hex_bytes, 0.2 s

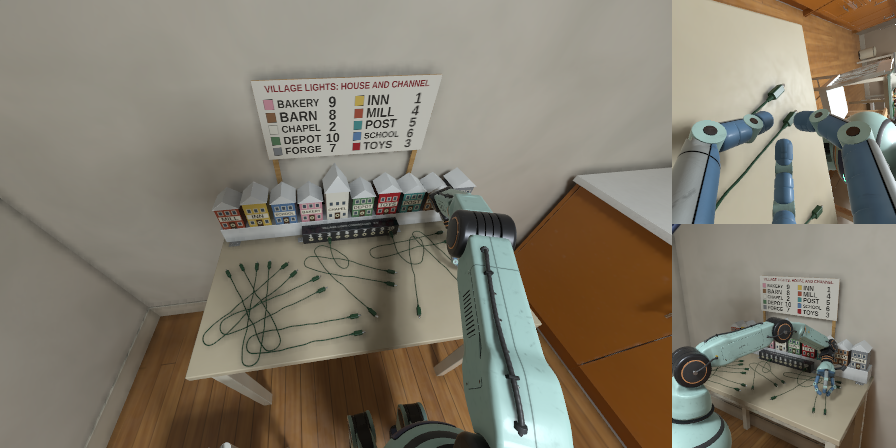R 465 640 424, 37 57 -73, -58 -48 -66, 23, tips 0 -20 146, 17 9 147, -17 10 146. Base. Camera 1503, 0 71 70, 100 0 0

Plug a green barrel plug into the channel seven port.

7E97C284C7E48097F1D6E800800800800800800800800800800800800
